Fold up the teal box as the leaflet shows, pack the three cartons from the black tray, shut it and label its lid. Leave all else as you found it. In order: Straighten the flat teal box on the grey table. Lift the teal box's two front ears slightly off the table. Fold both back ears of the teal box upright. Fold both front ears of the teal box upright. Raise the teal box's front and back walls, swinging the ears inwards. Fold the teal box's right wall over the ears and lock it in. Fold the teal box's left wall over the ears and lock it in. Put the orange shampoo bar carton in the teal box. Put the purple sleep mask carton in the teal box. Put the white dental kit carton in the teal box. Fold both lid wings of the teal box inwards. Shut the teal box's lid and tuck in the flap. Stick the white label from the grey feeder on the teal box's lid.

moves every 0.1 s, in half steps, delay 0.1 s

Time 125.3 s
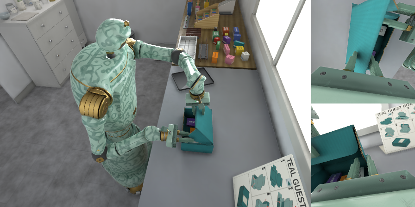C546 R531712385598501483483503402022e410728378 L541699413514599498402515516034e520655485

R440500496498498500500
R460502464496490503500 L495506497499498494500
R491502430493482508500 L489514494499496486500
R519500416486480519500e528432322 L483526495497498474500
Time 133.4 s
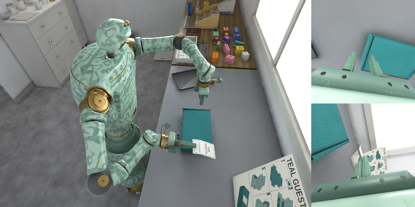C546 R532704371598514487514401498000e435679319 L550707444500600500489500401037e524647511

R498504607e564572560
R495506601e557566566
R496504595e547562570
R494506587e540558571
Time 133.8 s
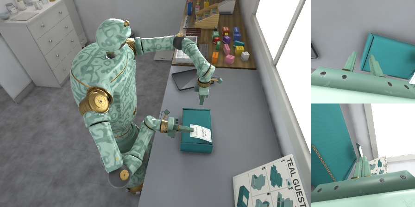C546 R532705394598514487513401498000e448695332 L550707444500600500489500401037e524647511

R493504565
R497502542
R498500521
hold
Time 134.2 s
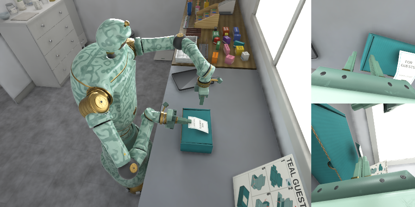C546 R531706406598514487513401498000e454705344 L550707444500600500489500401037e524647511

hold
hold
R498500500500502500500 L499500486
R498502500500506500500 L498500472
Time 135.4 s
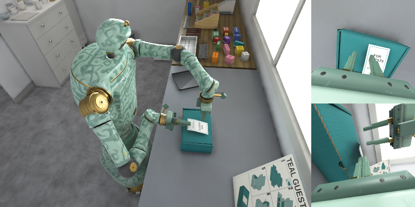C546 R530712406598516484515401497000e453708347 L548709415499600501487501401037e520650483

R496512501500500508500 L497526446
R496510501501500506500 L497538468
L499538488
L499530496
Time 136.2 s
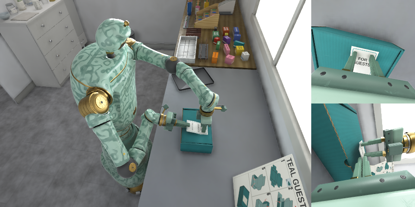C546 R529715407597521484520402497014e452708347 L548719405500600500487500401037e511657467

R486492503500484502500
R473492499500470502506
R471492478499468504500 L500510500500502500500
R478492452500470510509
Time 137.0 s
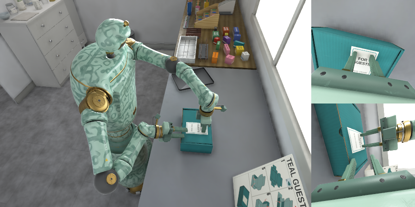C546 R523711389594532511532405501042e440683322 L548719405501600500486500401036e512657467

R510458404523530530500 L465486507
R507454409525536532511 L447496509
R509458414523536532500 L461514508
R508462423523534530504 L482522504
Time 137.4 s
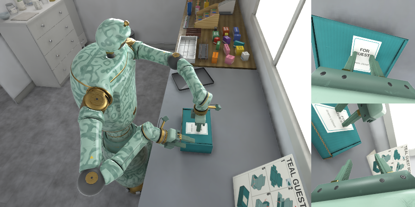C546 R525702368586551497549416476066e432666315 L540718406501600500486500401037e515655473

R506472441517526523500 L494518501
R503482465512516516500 L496512501
R502492481 L488498502
L478486503
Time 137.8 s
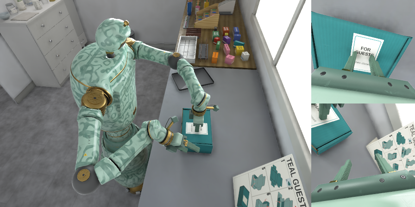C546 R526696357576564491555428458070e431660314 L539719406501600500486500401037e516656475

L460484506
L447496509
L461514508
L484522503
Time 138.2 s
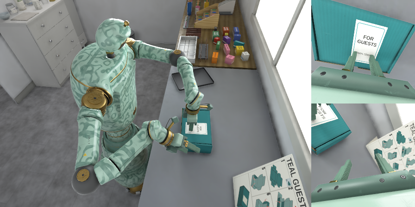C546 R526696357576564490555428458070e430660314 L530718407501600500486500401037e518654478

L496518501
hold
L498502500
L498488502
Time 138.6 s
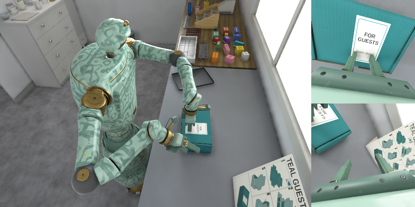C546 R526697357576564490555428458070e431660314 L530719407501600500486500401037e518655479

L498460511
L499438525500500502509
L502446557
L504464585500500500509
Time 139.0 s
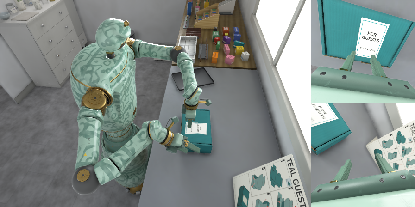C546 R526697357576564490555428458070e431660314 L530711411500600500486500401046e519650482

L505474601
L504478605500500502508
L503478604
L505478601502500502506
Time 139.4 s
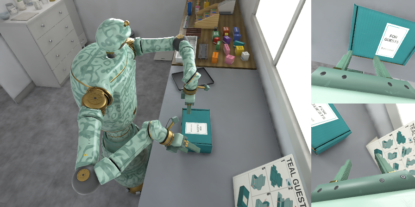C546 R526697357576564491556428458070e431660314 L531705432500600499486499401061e524644502

L503480591
L503484581502500500503
L503488563
L501490545
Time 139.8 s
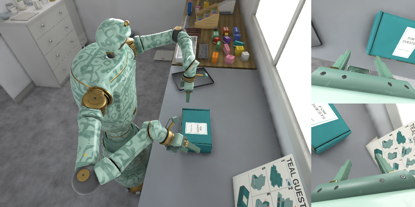C546 R526697357576564491556428458070e431660314 L532701451500600500486500401070e523641521

L499496525
hold
hold
hold
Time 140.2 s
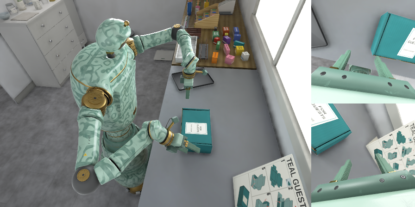C546 R526697357576564490556428458070e431660314 L532701455500600500486500401070e522640527

L500498500
hold
hold
hold
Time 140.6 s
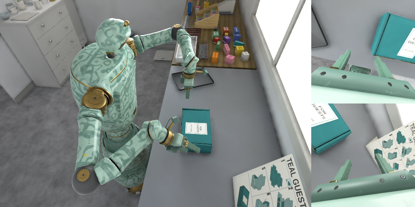C546 R526697357576564490556428458070e431660314 L532700455500600500486500401070e522640527

hold
hold
hold
hold
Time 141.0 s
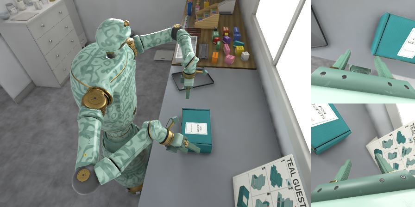C546 R526697357576564490556428458070e431660314 L532700455500600500486500401070e522640527

done
